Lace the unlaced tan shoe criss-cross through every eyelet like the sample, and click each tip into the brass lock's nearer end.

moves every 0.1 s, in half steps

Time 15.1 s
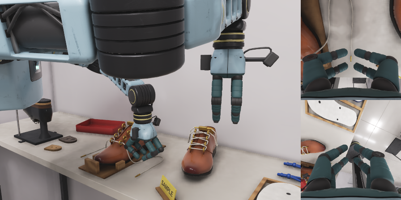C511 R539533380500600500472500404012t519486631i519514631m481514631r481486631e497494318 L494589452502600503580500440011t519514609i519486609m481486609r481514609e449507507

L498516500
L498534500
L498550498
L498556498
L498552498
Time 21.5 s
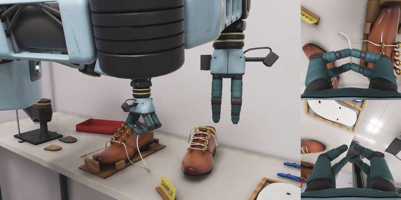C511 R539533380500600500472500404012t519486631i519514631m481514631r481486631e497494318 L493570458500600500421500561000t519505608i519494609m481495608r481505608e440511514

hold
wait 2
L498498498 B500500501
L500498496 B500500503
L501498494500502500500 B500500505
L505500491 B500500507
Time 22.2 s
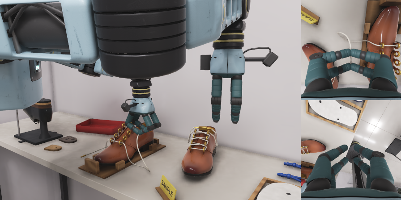C511 R539533381500600500473500404012t519486631i519514631m481514631r481486631e497494319 L492569458500600500420500560000t519505608i519494609m481495608r481505608e439511514

L507500487500504500500 B500500508
L507500485500506500500 B500500509
L508498483500506500500 B500500510
L510498481500506500500 B500500511
L512498479500506500500 B500500513
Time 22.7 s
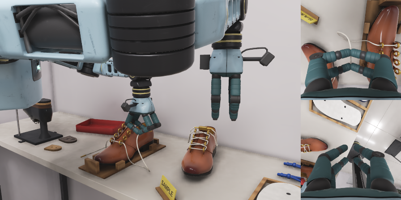C511 R539533386500600500477500403012t519486631i519514631m481514631r481486631e500494323 L492569459500600500420500560000t519505608i519494609m481495608r481505608e438512513

L512500475500508500500 B500500515
L513500473500508498500 B500500516
L515500472500510498500e526496479 B500500516
L515498470500510498500 B500500517
L517498468500510500500 B500500519
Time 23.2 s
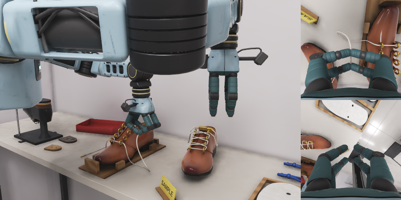C511 R540533395500600500483500402012t519486631i519514631m481514631r481486631e505494329 L492570459500600500420500560000t519505608i519494609m481495608r481505608e436512511

L519498466500510500500 B500500520
L518500464498512500500 B500500521
L520500464498512498500 B500500521
L520498462500512498500 B500500522
L522498460500512498500 B500500522
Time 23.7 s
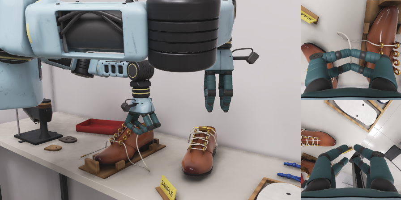C511 R540533406500600500491500400012t519486631i519514631m481514631r481486631e510494337 L492570459500600500420500560000t519505608i519494609m481495608r481505608e433512508

L522498460500512500500 B500500523
L522498460500512500500 B500500524
L522498460500514500500 B500500524
L522500460500514498500 B500500524
L524500457500514498500 B500500524
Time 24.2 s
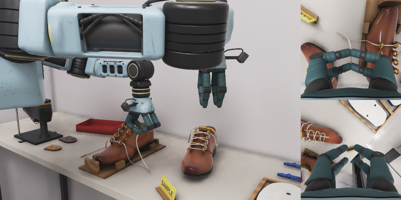C511 R539533419500600500500500400012t519486631i519514631m481514631r481486631e516494347 L492569459500600500420500560000t519505608i519494609m481495608r481505608e430512504

L524498455500514498500 B500500524
L524498455500512500500 B500500524
L524498457500512500500 B500500524
L522498458500512500500 B500500524
L522498458500514498500 B500500524
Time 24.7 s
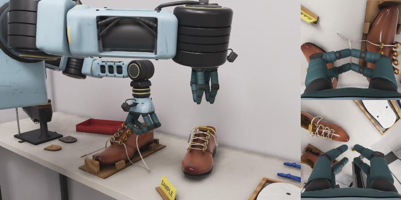C511 R537533431500600500509500400012t519486631i519514631m481514631r481486631e520494358 L492569459500600500420500559000t519505608i519494609m481495608r481505608e427512500

L522498460500514498500 B500500524
L522500460500514498500 B500500523
L520500462500512498500 B500500522
L520498462500512500500 B500500521
L520498462500512500500e527490467 B500500520
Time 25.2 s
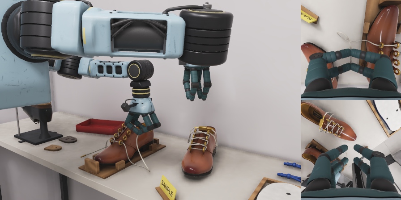C511 R534533443500600500518500402012t519486631i519514631m481514631r481486631e523494369 L492570459500600500420500560000t519505608i519494609m481495608r481505608e424512495

L518498464500512500500 B500500520
L517498466500510498500 B500500519
L515498468500510498500 B500500518
L515498470500510498500 B500500517
L515498470500508500500 B500500516
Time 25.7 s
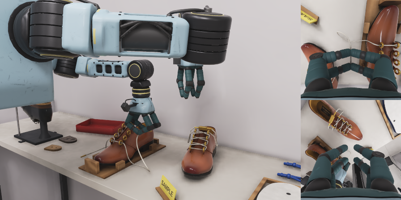C511 R530533452500600500525500403012t519486631i519514631m481514631r481486631e525494378 L492569459500600500420500560000t519505608i519494609m481495608r481505608e422510491

L513498473500508500500 B500500514
L512498475500508500500 B500500513
L510500477 B500500512
L510500481500506498500 B500500511
L508498483500506498500 B500500509
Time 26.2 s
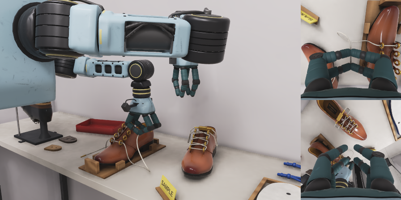C511 R528533459500600500529500404012t519486631i519514631m481514631r481486631e526494384 L492570458500600500420500560000t519505608i519494609m481495608r481505608e421510487

L507498485 B500500508
L505498487500504500500 B500500506
L503498490 B500500505
L501498492 B500500503
hold
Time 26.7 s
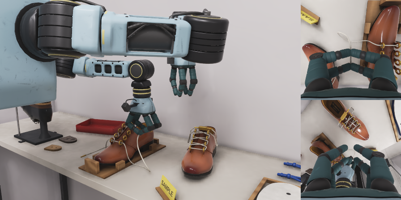C511 R526533461500600500531500405012t519486631i519514631m481514631r481486631e527494387 L493569458500600500420500561000t519505608i519494609m481495608r481505608e421510486

hold
L498500498
hold
hold
hold
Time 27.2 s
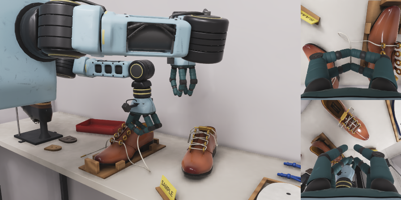C511 R526533461500600500531500405012t519486631i519514631m481514631r481486631e527494387 L493570458500600500420500561000t519505608i519494609m481495608r481505608e421510485

hold
R484502522500488500500 L492498501502490496500
R469506549500476500500 L486498503505478491500
R448510584500460500500 L479500508509462485500
R433514611500446500500 L471500513512450479500
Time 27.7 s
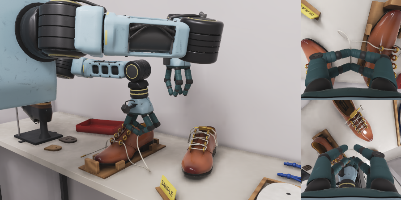C511 R522534470500600500545500410012t519486631i519514631m481514631r481486631e525494393 L491570458505600504413503550000t519505608i519494609m481495608r481505608e419511488

R424518626500438500500 L467500515514442476500
R417520631502432498500 L465500516513438475500
R410522624502428498500 L467500515513436475500
R401524613504422496500 L467500515513434475500
R387530592504412496500 L470500517510436475500
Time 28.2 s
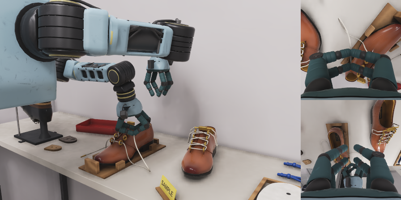C511 R505539495501600499581499442012t519486631i519514631m481514631r481486631e515494418 L486570462518597518402516509000t519505608i519494609m481495608r481505608e413514494

R373534575505402493500 L471500515505438473500e474516519
R362538562505396491500 L474502517497442472500e468518521
R359542553505394491500 L475504515491444473500
R361546540503396492500 L477504514485448471500
R368552525497400492500 L479506514481450472500
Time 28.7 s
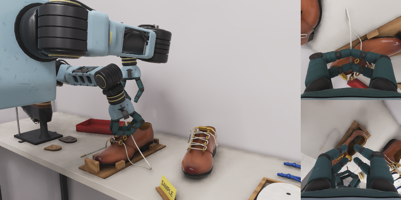C511 R479547507505600503599494509012t519486631i519514631m481514631r481486631e502496431 L481570466527593523411533470000t519505608i519494609m481495608r481505608e406518498

R387566495487412491500 L479506514479452470500
R404580467475424488500 L479506514479452470500
R418590444466432485500 L481506514479454472500
R427594433462440484500 L482510516481458474500
R441594436466450485500 L484514516486468479500
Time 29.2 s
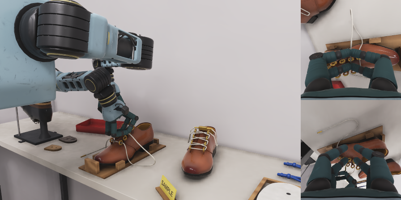C511 R461564499516598489581493558012t519486631i519514631m481514631r481486631e490501438 L478572469538590520433542439000t519505608i519494609m481495608r481505608e396525501

R460588444475464488500 L485518516490480485500
R478574460483478494500 L489518511495490492500
R493558473 L493516509
R500536484
hold
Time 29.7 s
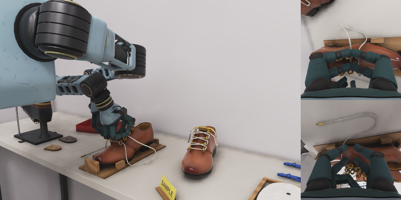C511 R457577492522596482573496569012t519486631i519514631m481514631r481486631e485507439 L476575471541589520439543434000t519505608i519494609m481495608r481505608e390528502

hold
hold
L500500498
hold
L500500498
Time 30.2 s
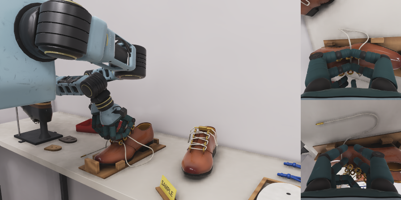C511 R457577492521596482573497569012t519486631i519514631m481514631r481486631e485508439 L476575471541589520439543434000t519505608i519494609m481495608r481505608e390528502

hold
hold
R502498496 L502500496
hold
hold
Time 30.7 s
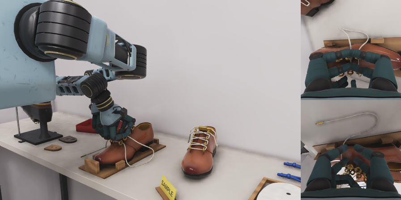C511 R458577492521596482573497568012t519486631i519514631m481514631r481486631e486507439 L476575471541589520439543434000t519505608i519494609m481495608r481505608e390528502

L500498498
hold
hold
hold
hold
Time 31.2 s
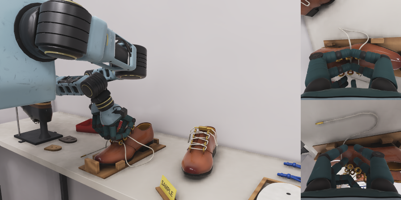C511 R458577492521596482573497568012t519486631i519514631m481514631r481486631e486507439 L476575471541589520439543434000t519505608i519494609m481495608r481505608e390528502

R500502496t500504500i500495500m500495500r500505500 L498498500
R501502494 L496498502500500498500
R501504494t500504500i500495500m500495500r500505500 L495500507
R501504494t500504500i500495500m500495500r500505500 L493502509e489492509
R503504492t500504500i500495500m500495500r500505500 L489504509500502500500
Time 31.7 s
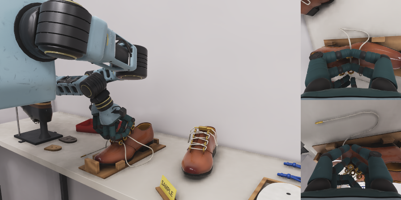C511 R458578491521596482573497569001t519491631i519508631m481508631r481492631e486508439 L476575473542589520439544434000t519505608i519494609m481495608r481505608e389528503

R503504492t500504500i500495500m500495500r500505500 L487506511500506500500
Rt500504500 L487508511500508500500
Rt500507497i500488494m500488494r500513494 L485508512500508500500
Rt500511494i500482490m500481490r500519490 L485506512500508502500
Rt500505498i500491496m500491496r500509496 L485506512500508502500
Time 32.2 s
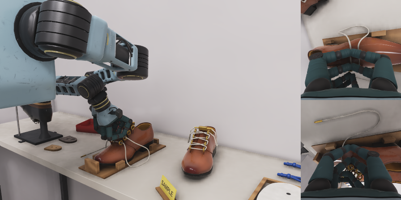C511 R458579491521596482573497569000t519494630i519505631m481506631r481495631e487508438 L473577475543589518436543437000t519505608i519494609m481495608r481505608e385526505

Rt500502499i500495498m500494498r500506498
Rm500495498r500505498 L494502503500504500500
hold
hold
Rr500505497
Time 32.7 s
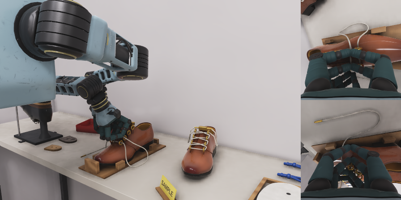C511 R458579491521596482573497568000t519493631i519506631m481506632r481494632e487508438 L472577476543589517434543439000t519505608i519494609m481495608r481505608e383526506

Rt500502499i500495498m500495497 L500498498
hold
hold
Ri500496498
hold
Lt500494495i500510492m500509493r500491493
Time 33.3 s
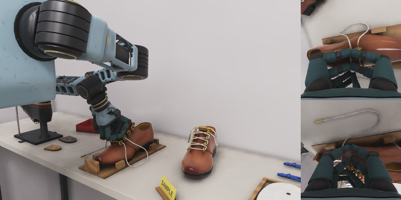C511 R458579491521596482573497568000t519493631i519506631m481506631r481494631e487508438 L472577476543589517434543439000t519505608i519494609m481495608r481505608e383526506

Rr500504498 Lt500499498i500504496m500503497r500497497
Rm500496498 Lt500506500i500495499m500495500r500505500
Rt500502499 Lt500509500i500492500m500492501r500508501
Lt500508501i500492501r500508501
Lm500495501
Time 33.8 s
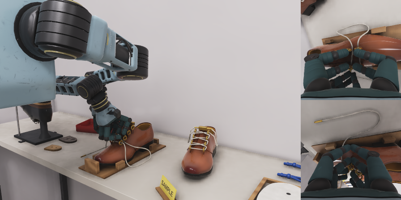C511 R458579491521596482573497568000t519493631i519506631m481506631r481494631e487508438 L472577476543589517434543439009t519513609i519488609m481488609r481512609e383526506

Ri500496498
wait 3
L500496496
L497492494
L497486490506496495500
Rr500503498 L497484486517490486500
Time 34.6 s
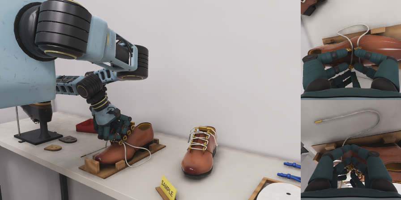C511 R458579491521596482573497568000t519493631i519506631m481506631r481494631e487508438 L472576476543589517435544438012t519514609i519486609m481486609r481514609e383526506

L496484480530484477500
Rm500497498 L496482476537478472500
Rt500501499 L496482478533480472500
L498486484522486480500
Ri500497498 L499492490
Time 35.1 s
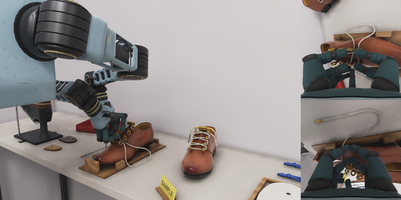C511 R458579491521596482573497568000t519492630i519505631m481507630r481493630e487508438 L471573473553575539450565443012t519514609i519486609m481486609r481514609e386530502

Rt500502499i500497498
hold
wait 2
Rt500501500i500498499m500498499r500502499
Rt500497500i500503500m500502500r500497500
R498500498t500493501i500508501m500508501r500492501
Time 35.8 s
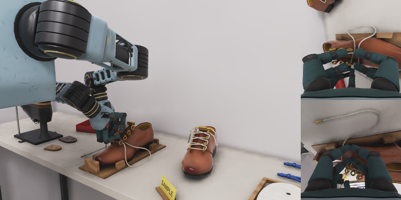C511 R458579491521596482573497568000t519491630i519507630m481508630r481492630e487508438 L471573472554573541452567443012t519514609i519486609m481486609r481514609e386530502

Rt500492501i500510501m500510501r500490501
hold
R500498498i500504500m500504500r500496500
R500498498504500498500t500499500r500499500
R502498496509496493500t500501500m500499500r500501500
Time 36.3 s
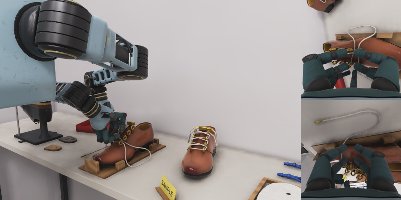C511 R458579491522596483573496568015t519484631i519515631m481516631r481484631e487508438 L471573472554573541452567443012t519514609i519486609m481486609r481514609e386530502

R503498492515492486500
R503498488522488480500i500499500
R503498488527484473500r500501500
R503500486529484471500
R505498485526486475500t500501500m500499500r500501500
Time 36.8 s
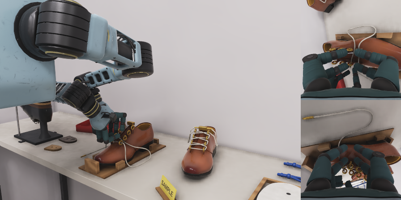C511 R459578489538593501564473572013t519485631i519514631m481515631r481485631e490506437 L471573472554573541452567443012t519514609i519486609m481486609r481514609e386530502

R505498485518490482500e513500493
R505498487511494489500e511502493 Le506494503
hold
hold
hold
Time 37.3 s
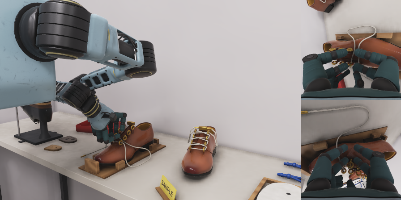C511 R460578488543590508559465572012t519486631i519514631m481514631r481486631e492506436 L471573472554573541452567443012t519514609i519486609m481486609r481514609e387530502

R500500498
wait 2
Rt500505500i500495500m500495500r500505500
hold
Rt500506500i500495500m500495500r500505500
Rt500506500i500495500m500495500r500505500
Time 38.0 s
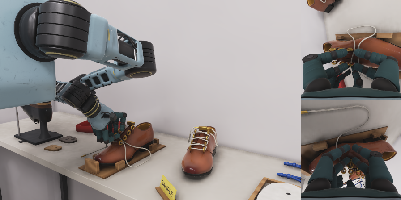C511 R460578488543590508559465572002t519491631i519510631m481510631r481490631e492506436 L471573472554573541452567443012t519514609i519486609m481486609r481514609e387530502

Rt500505500i500495500m500495500r500505500
Ri500495500m500497500r500503500
Rt500503498i500496497m500495497r500505497
Ri500496497m500495497
Rr500505497
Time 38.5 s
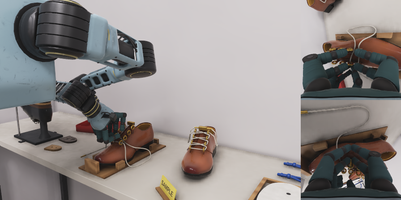C511 R460578488543590508559465572000t519495631i519508631m481508631r481492631e492506436 L471573472554573541452567443012t519514609i519486609m481486609r481514609e387530502

hold
Rt500502499
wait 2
R494498503 L497490494
R485498510502500502500 L493482491502502502500
R472494523505498510500 L486478481511516511500
R461488534508498521500 L481482476523534524500
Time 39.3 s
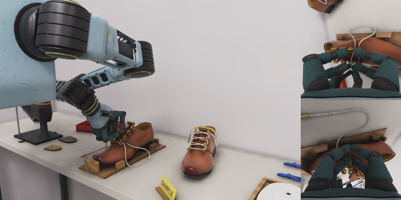C511 R459578490542590509560465572000t519494631i519507630m481508631r481492631e490506437 L470571471554574541450567445012t519514609i519486609m481486609r481514609e387529502

R449476547516498541500 L477490470534554537500
R442458558524498556500 L475498468543568546500e534454515
R444426560526498560500 L473504469547578551500e538448514
R452394557524498556500 L471506471550582553500e541444512
R459370552521498548500 L467506473552582555500e543444510
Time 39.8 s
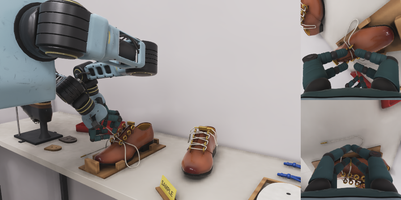C511 R447568501511597522569477569000t519494631i519507630m481508631r481492631e494505435 L465570465550577539417556495012t519514609i519486609m481486609r481514609e394521505

R461360548521498544500 L465504475552582555500e545442504
R464354546518498542500 L466502477552582555500e546442499
R464354546518498542500 L468502481552582555500e544442498
R464354546518498542500 L465500490550582555500e536440500
R466354546518498540500 L464498500548584555500e527434505
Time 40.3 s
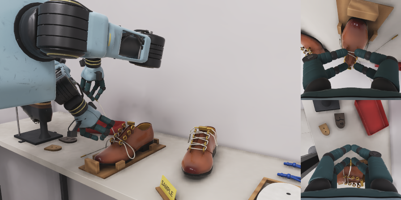C511 R439540511482592534573490568000t519494631i519507630m481508631r481492631e497499434 L459571462543580541419514558012t519514609i519486609m481486609r481514609e402509505

R466358544518498538500 L459496514544586554500e511426513
R466366544516500537500i500497499 L456494527540588554500e498418518
R470394539511504527500 L455492535538588556500
R479432534502516518500t500501499 L456490539536588557500
R505492526487544507500 L460488540536588557500
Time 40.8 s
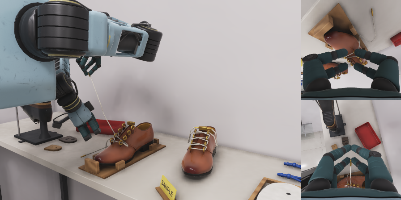C511 R433516520464583542575500566000t519494631i519508630m481508631r481492631e494493437 L450570467537584540471469591012t519514609i519486609m481486609r481514609e403493508

R532548517474574503500 L462486540538588554500
R555590508464598500500t500502499 L466486540538588554500
R571610505458612500500 L468486539538586554500
R578620500456618498500 L473488533533574549500
R580624498454620499500 L479490526526560540500
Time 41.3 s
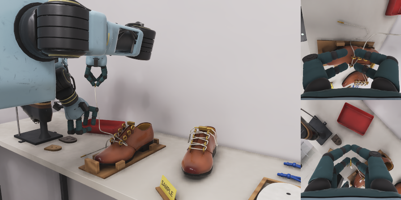C511 R443532523487593535599511507000t519494630i519507630m481508631r481492631e490494439 L443568475530586542539449577012t519514609i519486609m481486609r481514609e400477509

R580626494454620499500 L485492516517540526500
R577622490456622498500
R570600479462624502500
R561574468472626505500
R550546455483628508500e509534491
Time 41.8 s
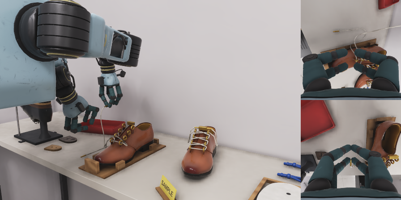C511 R459555520505600509570503428000t519494630i519507630m481508631r481492631e481499443 L441567477528586543557450565012t519514609i519486609m481486609r481514609e400473508

R539528448491630509500
R533516444495632509500
R528512441497630510500
R527512427504616516500 L500500498
R529514411512600521500 L502498500
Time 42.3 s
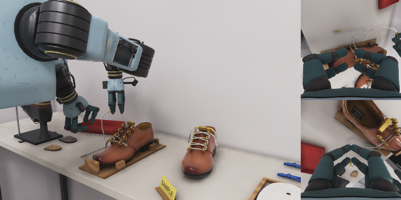C511 R466559510501600502488502401000t519494630i519507630m481508631r481492631e491506436 L441567477528586543557449565012t519514609i519486609m481486609r481514609e400473508

R533514388523580526500 L515492505
R537516372531562529500 L531484511
R537514372529542527500 L552476521
R538514384522528522500 L569468529
R537516406513514513500 L578464534
